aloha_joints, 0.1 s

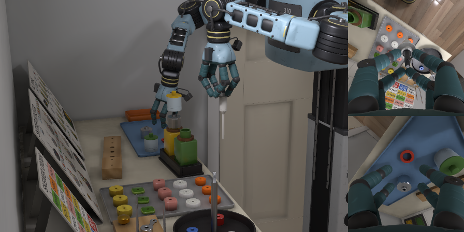R joints 78 57 -106 113 62 -74 23, 431 -253 903, 12 -15 -98, 76 65 0, 44, tips 19 -30 131, 19 30 131, -19 30 131, -19 -30 131. L joints 88 57 -76 112 94 -102 -9, 439 222 1122, 0 0 -100, -43 90 0, 16, tips 18 17 130, 19 -15 130, -19 -8 128, -19 6 129. Torso joints 787. Base. Camera 1055 1568 1521, -33 -90 -30, -94 35 -2
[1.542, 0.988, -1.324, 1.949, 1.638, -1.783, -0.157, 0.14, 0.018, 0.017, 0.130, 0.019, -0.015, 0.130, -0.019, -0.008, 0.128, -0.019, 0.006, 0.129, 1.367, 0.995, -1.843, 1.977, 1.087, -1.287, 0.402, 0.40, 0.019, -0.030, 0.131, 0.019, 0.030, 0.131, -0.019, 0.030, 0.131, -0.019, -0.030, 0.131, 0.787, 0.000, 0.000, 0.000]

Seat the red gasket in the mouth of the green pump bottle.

[1.542, 0.987, -1.324, 1.948, 1.638, -1.783, -0.157, 0.01, 0.018, 0.013, 0.129, 0.019, -0.008, 0.128, -0.019, -0.007, 0.128, -0.019, 0.006, 0.128, 1.313, 0.955, -1.860, 1.893, 1.051, -1.225, 0.395, 0.40, 0.019, -0.031, 0.131, 0.019, 0.031, 0.131, -0.019, 0.030, 0.131, -0.019, -0.030, 0.131, 0.787, 0.000, 0.000, 0.000]
